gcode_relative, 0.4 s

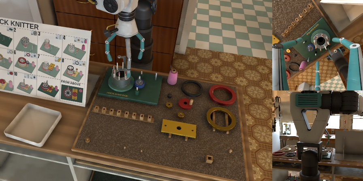R 443 27 941, 1 1 -100, -92 -38 -1, 123, tips 0 -68 199, 59 34 199, -59 34 199. Base. Camera 1179 220 1583, -68 -13 -72, -23 97 4

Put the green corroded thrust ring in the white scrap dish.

G91 G1 X0.7 Y-9.8 Z-58.6 A0.0 B0.0 C0.0 S122.9
